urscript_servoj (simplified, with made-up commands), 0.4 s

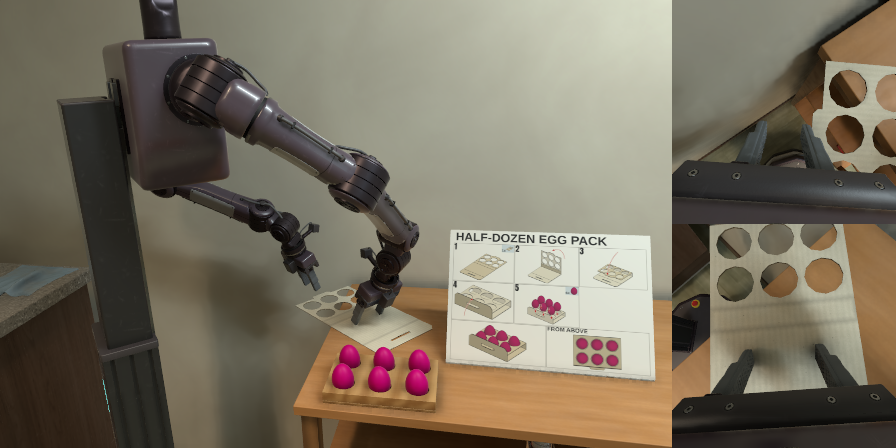R joints 53 21 -96 54 -43 10 20, 471 -57 17, -8 47 -88, 99 16 0, 74. L joints 2 34 -44 92 -10 -57 68, 428 187 26, 37 8 -93, 16 -99 -2, 40. Torso joints 918. Base. Camera -199 -1147 677, 45 84 -31, 87 -49 -5
right: servoj([0.9213, 0.3731, -1.6784, 0.9467, -0.7569, 0.1804, 0.3437])
right: rq_move(85)
left: servoj([0.0291, 0.5871, -0.7594, 1.6045, -0.1712, -0.9971, 1.1927])
left: rq_move(161)
set_torso([0.918])
set_base([0.000, 0.000, 0.0000])

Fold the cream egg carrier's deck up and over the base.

right: servoj([0.9180, 0.3582, -1.6829, 0.9143, -0.7530, 0.1947, 0.3336])
right: rq_move(86)
left: servoj([0.0498, 0.5666, -0.7721, 1.5537, -0.1604, -0.9742, 1.1810])
set_base([0.000, 0.000, 0.0002])
